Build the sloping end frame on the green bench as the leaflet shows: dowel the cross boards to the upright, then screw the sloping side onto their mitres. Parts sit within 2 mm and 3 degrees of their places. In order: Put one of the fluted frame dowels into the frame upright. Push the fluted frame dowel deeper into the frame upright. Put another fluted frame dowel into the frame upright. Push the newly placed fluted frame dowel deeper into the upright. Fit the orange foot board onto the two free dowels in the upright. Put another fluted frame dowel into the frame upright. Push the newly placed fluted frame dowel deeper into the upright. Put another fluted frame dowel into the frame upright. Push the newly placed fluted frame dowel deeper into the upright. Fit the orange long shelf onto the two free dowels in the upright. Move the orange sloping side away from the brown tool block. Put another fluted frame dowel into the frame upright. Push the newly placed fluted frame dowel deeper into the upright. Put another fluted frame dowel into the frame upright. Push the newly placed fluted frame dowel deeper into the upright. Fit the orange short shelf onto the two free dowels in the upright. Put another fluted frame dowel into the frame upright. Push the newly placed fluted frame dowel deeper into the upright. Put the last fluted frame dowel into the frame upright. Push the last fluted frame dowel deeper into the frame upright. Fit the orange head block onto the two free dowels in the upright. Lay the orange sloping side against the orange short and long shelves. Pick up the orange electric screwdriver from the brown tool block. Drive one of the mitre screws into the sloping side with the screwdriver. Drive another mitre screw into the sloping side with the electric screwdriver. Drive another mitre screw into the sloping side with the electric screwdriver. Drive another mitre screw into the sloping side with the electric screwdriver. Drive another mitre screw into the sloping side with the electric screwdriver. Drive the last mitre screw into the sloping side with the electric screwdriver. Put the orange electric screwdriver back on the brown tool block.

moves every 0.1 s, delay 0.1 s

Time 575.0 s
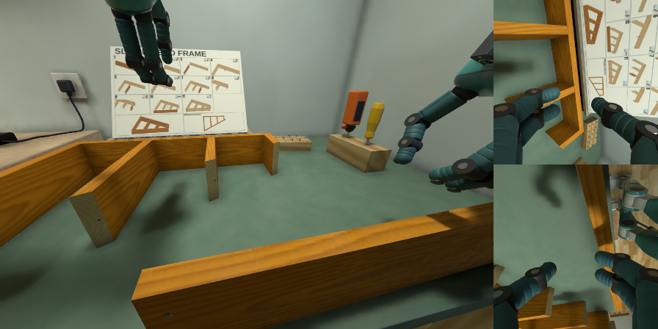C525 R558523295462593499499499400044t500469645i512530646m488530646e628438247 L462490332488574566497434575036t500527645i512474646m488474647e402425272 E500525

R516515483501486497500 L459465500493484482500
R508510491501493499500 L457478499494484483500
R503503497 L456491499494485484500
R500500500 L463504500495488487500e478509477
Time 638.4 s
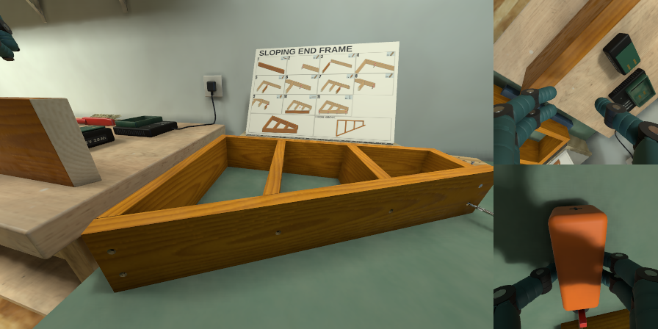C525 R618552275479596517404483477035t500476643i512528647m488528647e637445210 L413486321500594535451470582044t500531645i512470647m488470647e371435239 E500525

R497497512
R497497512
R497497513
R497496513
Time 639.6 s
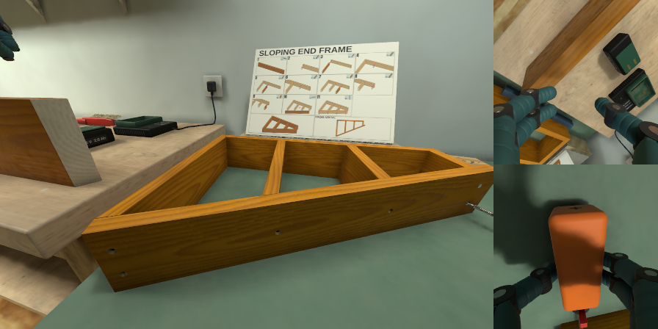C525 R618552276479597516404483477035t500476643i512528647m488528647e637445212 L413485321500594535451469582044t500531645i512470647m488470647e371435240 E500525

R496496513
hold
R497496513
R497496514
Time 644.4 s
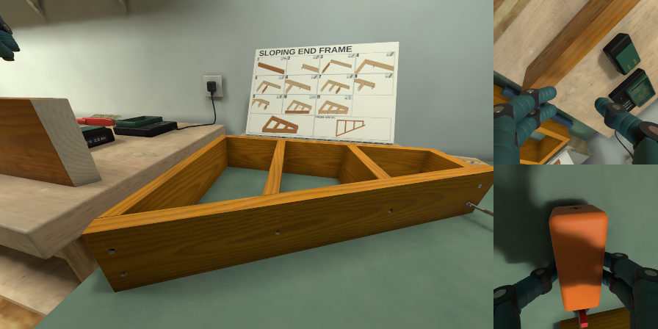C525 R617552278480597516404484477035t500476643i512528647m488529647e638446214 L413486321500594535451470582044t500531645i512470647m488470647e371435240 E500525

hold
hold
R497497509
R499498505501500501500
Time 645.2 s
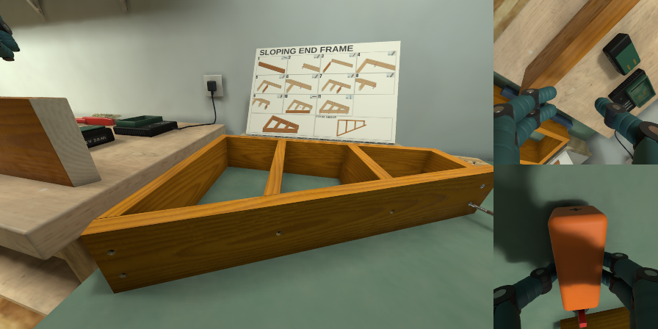C525 R618551276480597517404484477035t500476643i512528647m488528647e637445211 L413486321500594535451470582044t500531645i512470647m488470647e371435239 E500525

R505465480e491493459
R502454490e491496464
R500447501500499499500e492498472
R501450506499498498500e495499485
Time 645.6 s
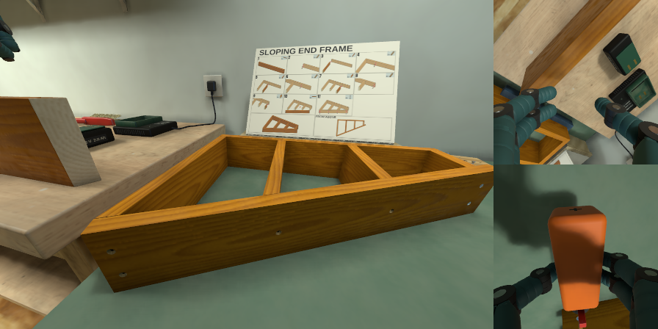C525 R620538269480597517404484477035t500476643i512528647m488528647e634443195 L413486321500594535451470582044t500531645i512470647m488470647e371435239 E500525

R505458515497495495500e501500505
R509465527496491491500e507500525
R511474538495487487500e510501545
R513480546494484484500e509502557
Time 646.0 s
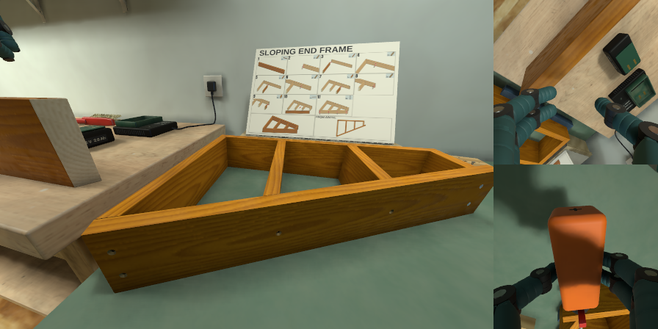C525 R622520275487598512405491470035t500476644i512528647m488528647e634442196 L413486321500594535451470582044t500531645i512470647m488470647e371435239 E500525

R515484550493483482500
R515484550493483481500
R515484549494483481500
R515484549494483482500
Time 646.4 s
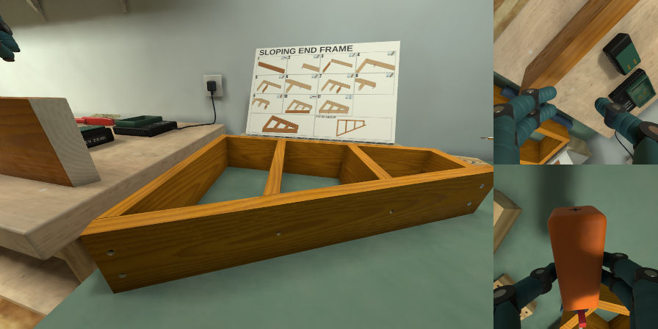C525 R629512295510600501415509448035t500476644i512528647m488528647e637444221 L413486321500594535451470582044t500531645i512470647m488470647e371435239 E500525

R515485548493483482500
R515485548493482481500e482504551
R515484549494482481500e481502546
R515483547494483481500e479502542
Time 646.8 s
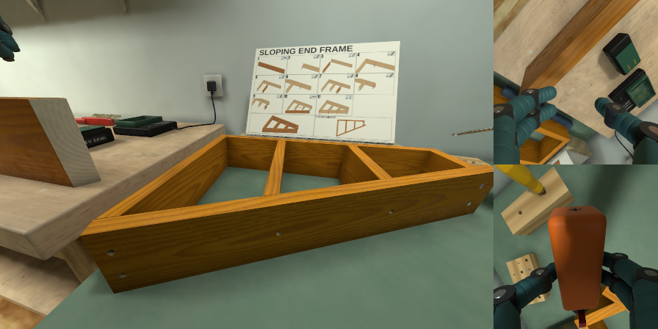C525 R636506316536593497436522426035t500476644i512528647m488528647e632446245 L413486321500594535451470582044t500531645i512470647m488470647e371435239 E500525

R515484544493483480500e478504539
R514482541493483479500e478501533
R514482537493483479500e479500529
R514481535493483478500
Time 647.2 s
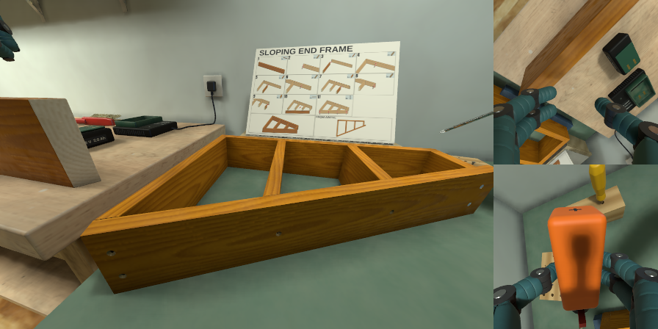C525 R642499335560580500463527411035t500476644i512528647m488528647e622447262 L413486321500594535451470582044t500531645i512470647m488470647e371435239 E500525

R513478533493483478500
R513480532492483478500
R514481533492484478500
R514484532492484478500
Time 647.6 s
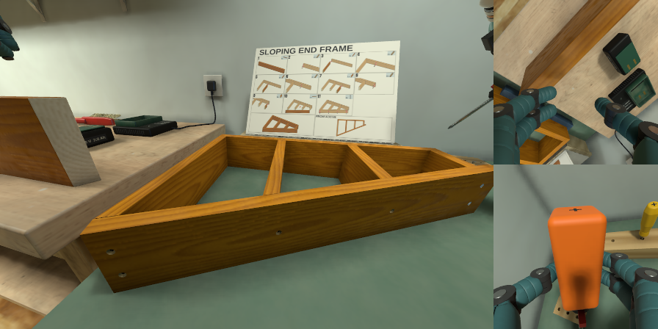C525 R648490350581558509495523403035t500476644i512528647m488528647e614448271 L413486321500594535451470582044t500531645i512470647m488470647e371435239 E500525

R513495530493485480500
R513509528494486482500
R512526526495488484500
R511537523495490487500
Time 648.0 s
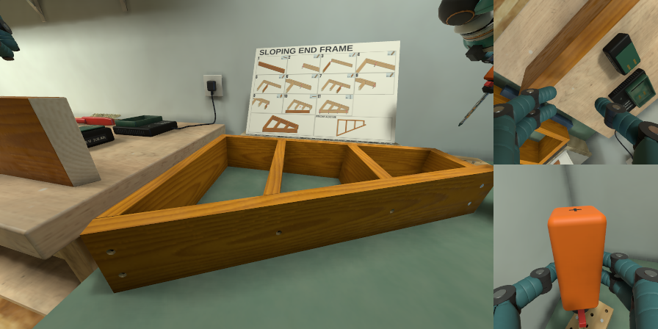C525 R654488363591535522520510403035t500476644i512528647m488528647e609452277 L413486321500594535451470582044t500531645i512470647m488470647e371435239 E500525

R508536519496492490500
R506527513498494493500
R504514506499497496500
hold
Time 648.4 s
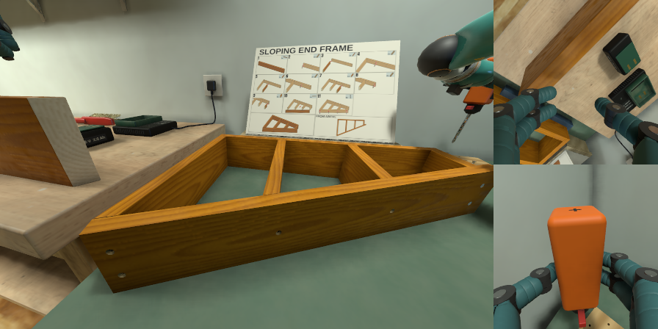C525 R657501371592523531532501405035t500476644i512528647m488528647e604463282 L413486321500594535451470582044t500531645i512470647m488470647e371435239 E500525

hold
hold
R500505500
R500509501
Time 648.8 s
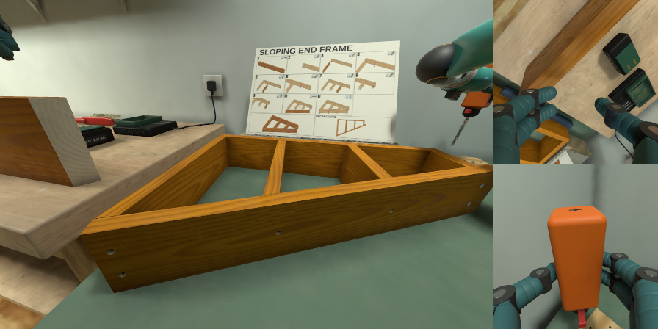C525 R658503372592521532532500405035t500476644i512528647m488528647e603465283 L413486321500594535451470582044t500531645i512470647m488470647e371435239 E500525

R500510502
R500508501
R500507500
R500505500
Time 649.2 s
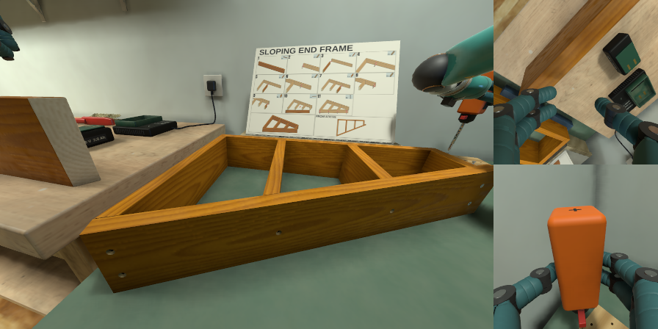C525 R658507372592522532532500405035t500476644i512528647m488528647e602468284 L413486321500594535451470582044t500531645i512470647m488470647e371435239 E500525

R499504500
R499503500
R500502500
R501502500
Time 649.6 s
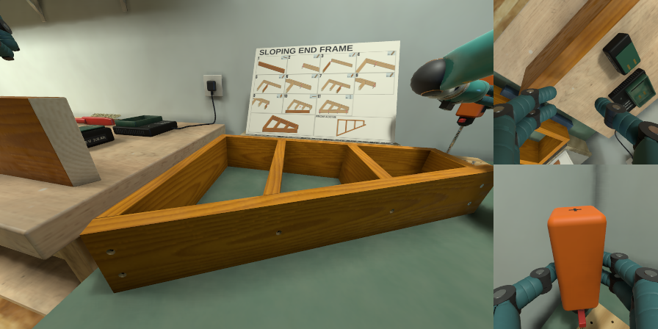C525 R658509372592521532532500405035t500476644i512528647m488528647e601469284 L413486321500594535451470582044t500531645i512470647m488470647e371435239 E500525

R500502500499500501500
R498502500
R498503500
R500504500
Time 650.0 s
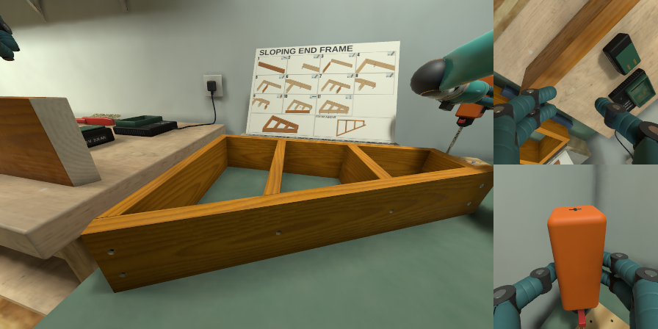C525 R658509373592522531532499405035t500476644i512528647m488528647e601469284 L413486321500594535451470582044t500531645i512470647m488470647e371435239 E500525

hold
hold
hold
hold
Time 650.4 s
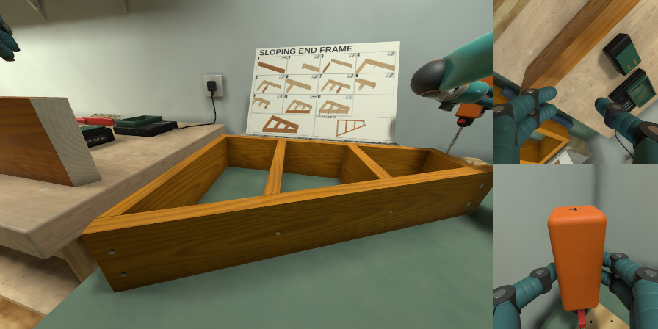C525 R658509373592522531532499405035t500476644i512528647m488528647e601470284 L413486321500594535451470582044t500531645i512470647m488470647e371435239 E500525

hold
hold
R500501500
R500498500
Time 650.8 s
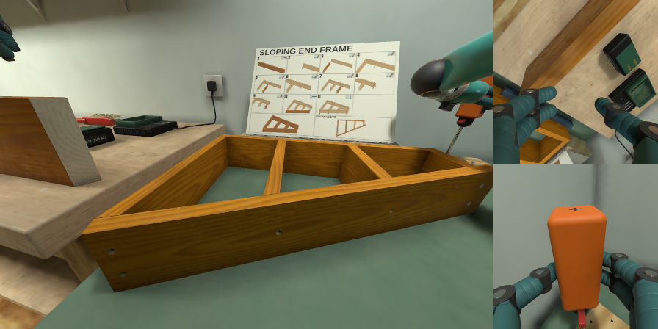C525 R658509373592522531532499405035t500476644i512528647m488528647e601470284 L413486321500594535451470582044t500531645i512470647m488470647e371435239 E500525

R500494500500500500500
R500490500
R500484500t500533484i500470489
R500482499
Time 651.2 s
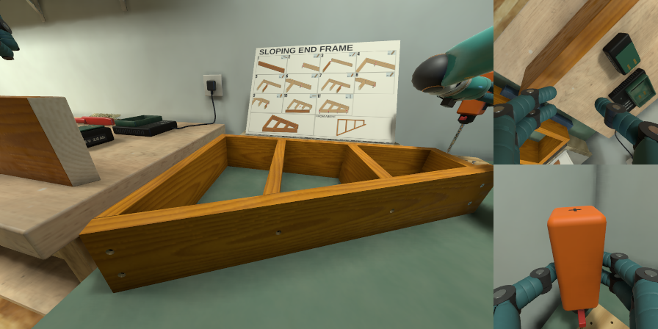C525 R658507372592522532533499405035t500476644i512528647m488528647e602468284 L413485321500594535451470582044t500531645i512470647m488470647e371435239 E500525

R500480499
R500480500
R500482500
R500486500
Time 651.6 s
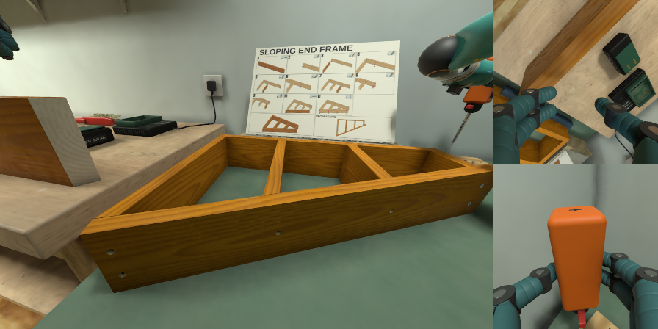C525 R658499372592522531532499405035t500476644i512528647m488528647e603463283 L413485321500594535451470582044t500531645i512470647m488470647e371435239 E500525

R499493500
hold
hold
R500499500
hold
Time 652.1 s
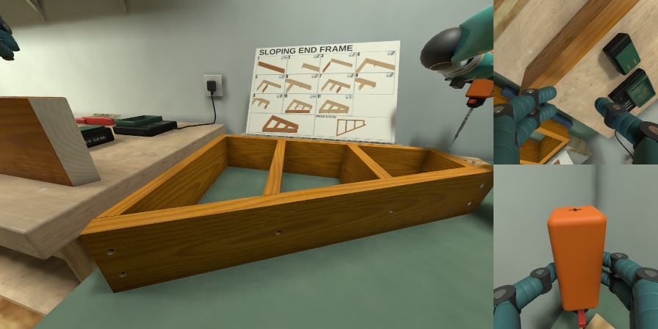C525 R658496372592522531532499405035t500476644i512528647m488528647e604461282 L413486321500594535451470582044t500531645i512470647m488470647e371435239 E500525

hold
R499499500
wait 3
R498490495
R497478490
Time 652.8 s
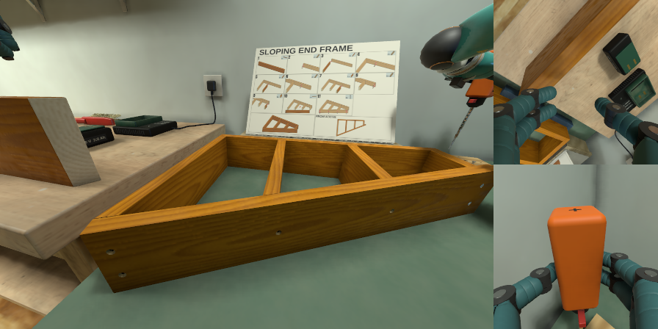C525 R658496372592522532532499405035t500476644i512528647m488528647e604461282 L413486321500594535451470582044t500531645i512470647m488470647e371435239 E500525

R496463483e516470483
R495456479e517466479
R495452476
R495454476
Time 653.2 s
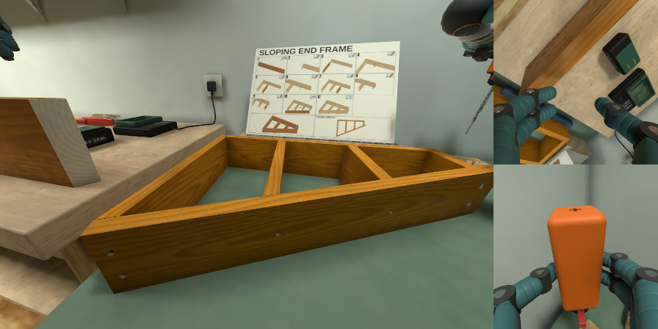C525 R656480365592522532533500405035t500476644i512528647m488528647e610450276 L413486321500594535451470582044t500531645i512470647m488470647e371435239 E500525

R495452477
R494453478
R495461482
R497472487
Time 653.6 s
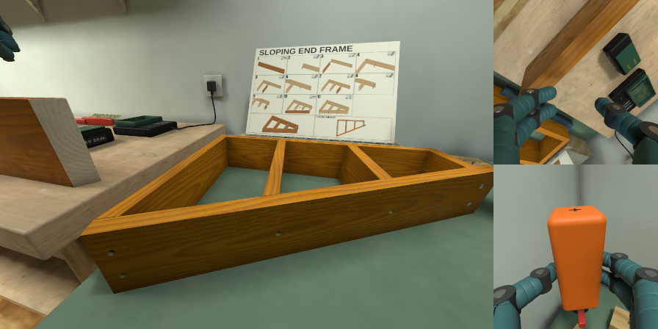C525 R654460355592522532533500405035t500476644i512528647m488528647e616440265 L413486321500594535451470582044t500531645i512470647m488470647e371435239 E500525

R499486493
R499495498
hold
hold
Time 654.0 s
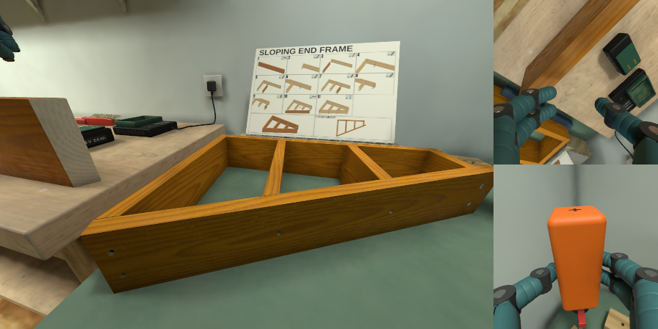C525 R653455353592522532532499405035t500476644i512528647m488528647e618437262 L413486321500594535451470582044t500531645i512470647m488470647e371435239 E500525

hold
B499503497
B497508492
B495513485
B494518480
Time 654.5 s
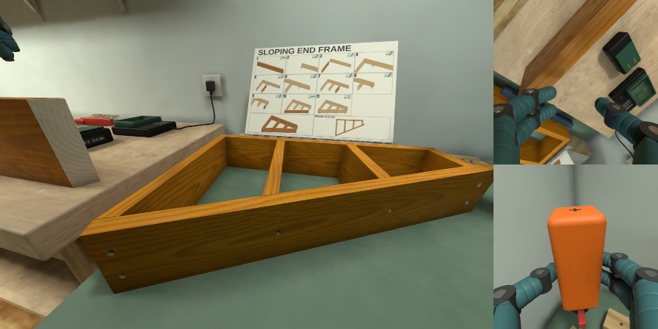C525 R653455353592522531532499405035t500476644i512528647m488528647e617437262 L413486321499594535451470582044t500531645i512470647m488470647e371435239 E500525

B493524475
B491528470
B490531466
B489534464
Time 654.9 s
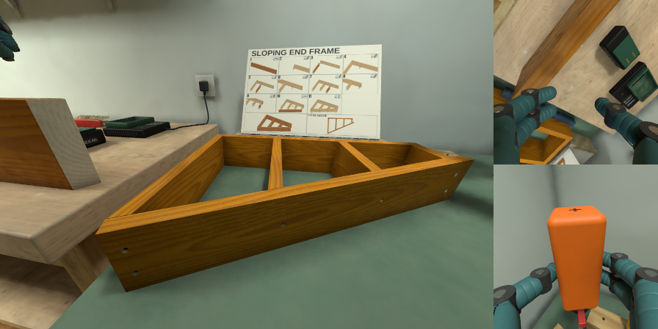C525 R653455353592522531532499405035t500476644i512528647m488528647e618437262 L413486321500594535451470582044t500531645i512470647m488470647e371435239 E500525

B489536462
B489537461
B489537460
B489536461
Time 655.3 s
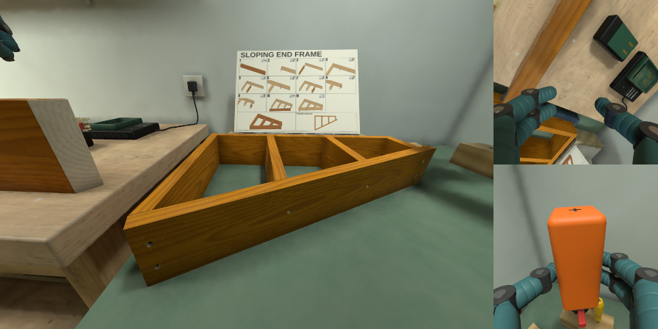C525 R653455353592522531532500405035t500476644i512528647m488528647e618437262 L413486321500594535451470582044t500531645i512470647m488470647e371435239 E500525

Rt500534483m500470489 B489534463
B489532466
B491529469
B492525474
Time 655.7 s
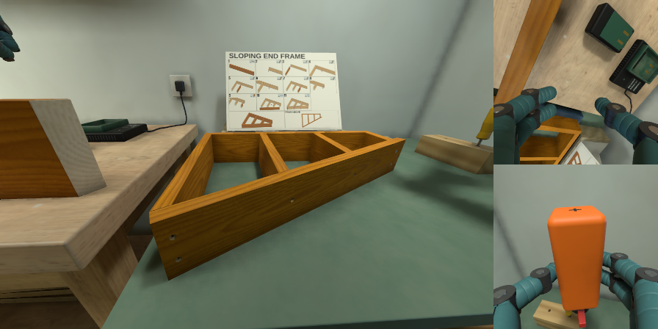C525 R653455353592522532532499405035t500476644i512528647m488528647e618437262 L413486321500594535451470582044t500531645i512470647m488470647e371435239 E500525

B494520479
B495514484
B497509489
hold
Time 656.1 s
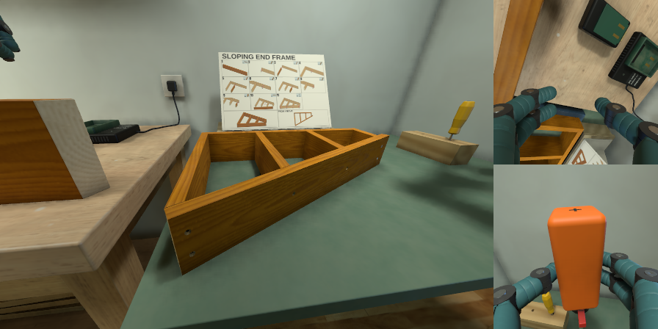C525 R653455353592522532532499405035t500476644i512528647m488528647e618437262 L413486321500594535451470582044t500531645i512470647m488470647e371435239 E500525

hold
hold
hold
hold
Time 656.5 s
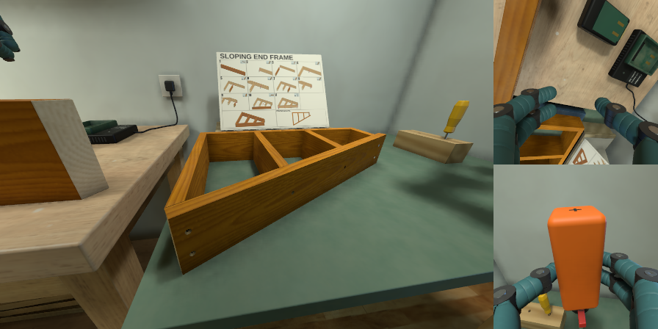C525 R653455353592522531532499405035t500476644i512528647m488528647e618437262 L413486321500594535451470582044t500531645i512470647m488470647e371435239 E500525

hold
hold
hold
R494507496499500505500
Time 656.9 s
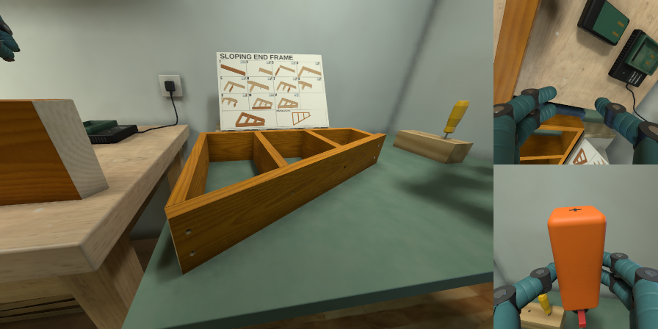C525 R653455353592522531532499405035t500476644i512528647m488528647e618437262 L413486321500594535451470582044t500531645i512470647m488470647e371435239 E500525

R486516491499500511500
R479527487498500518500
R474534484497500523500
R471538482497500525500
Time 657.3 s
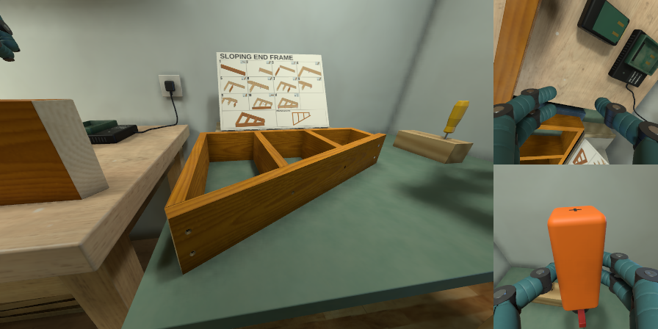C525 R646464349586541531532504405035t500476644i512528647m488528647e619437260 L413486321500594535451470582044t500531645i512470647m488470647e371435239 E500525

R471538481497500525500
R472538481497500525500
R472538482497501526500
R473539481497503525500
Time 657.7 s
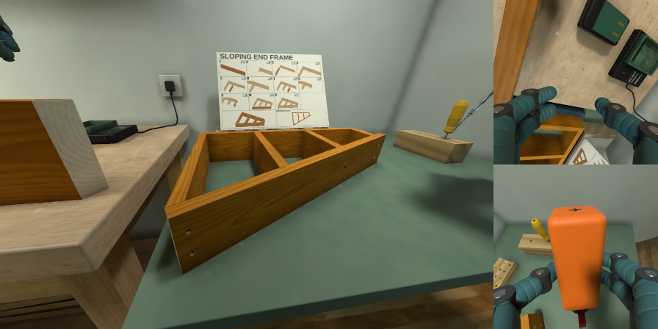C525 R633482341565570528529511405035t500476644i512528647m488528647e624439256 L413486321500594535451470582044t500531645i512470647m488470647e371435239 E500525

R475538480498505524500
R479537479498511522500e506505491
R482535477498516520500e505504493
R484535476498520518500e505505493
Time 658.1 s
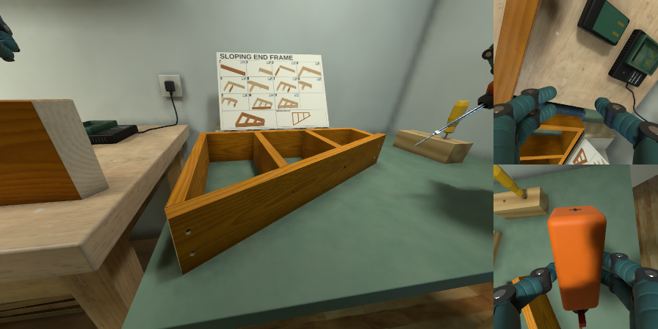C525 R623499332541589520513516402035t500476644i512528647m488528647e627442251 L413486321500594535451470582044t500531645i512470647m488470647e371435239 E500525

R485534475498522518500e506506492
R486534474498522518500
R486533474498522517500
R486534474498522517500
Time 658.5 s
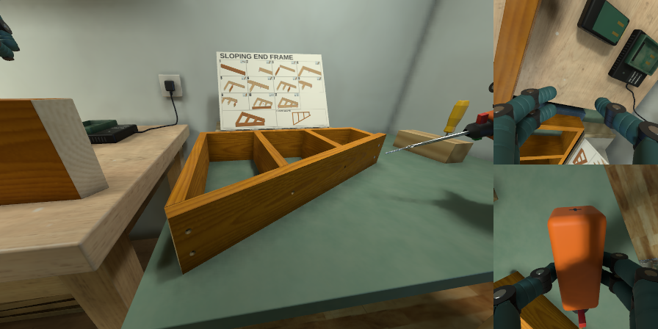C525 R616514320521598507477512403035t500476644i512528647m488528647e630444248 L413486321500594535451470582044t500531645i512470647m488470647e371435239 E500525

R486534474498522518500
R486534474498522518500
R486533473498522517500
R486530471498522517500
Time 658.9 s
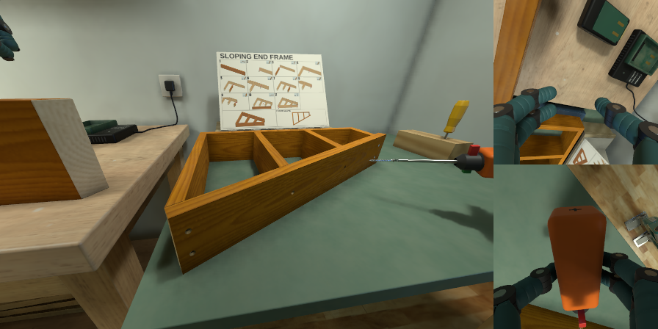C525 R609529309497600502445500416035t500476644i512528647m488528647e633447242 L413486321500594535451470582044t500531645i512470647m488470647e371435239 E500525

R485526470498522517500
R483520473498520516500
R482517478498517514500
R483515493499511509500
